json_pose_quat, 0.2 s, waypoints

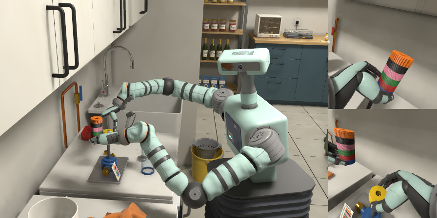R 638 -127 195, 2 53 -85, 100 -4 0, 38, tips 12 12 105, 20 62 105, 5 63 105. L 681 17 227, 47 -78 -40, -86 -51 0, 25, tips 10 -13 104, 13 -63 105, 5 -38 52. Base. Camera 642 1286 832, -16 -92 -36, -99 16 2
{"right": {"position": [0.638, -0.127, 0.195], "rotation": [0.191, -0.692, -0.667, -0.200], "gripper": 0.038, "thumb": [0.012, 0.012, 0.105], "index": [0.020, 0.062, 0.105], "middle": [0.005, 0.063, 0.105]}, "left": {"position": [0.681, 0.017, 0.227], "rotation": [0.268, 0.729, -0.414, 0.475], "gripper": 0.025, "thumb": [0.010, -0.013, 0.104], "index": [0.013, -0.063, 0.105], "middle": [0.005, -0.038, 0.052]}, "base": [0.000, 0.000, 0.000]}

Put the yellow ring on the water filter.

{"right": {"position": [0.638, -0.126, 0.171], "gripper": 0.023, "thumb": [0.013, 0.023, 0.103], "index": [0.020, 0.057, 0.104], "middle": [0.005, 0.057, 0.103]}, "left": {"gripper": 0.010, "thumb": [0.013, -0.032, 0.101], "index": [0.015, -0.044, 0.101]}}
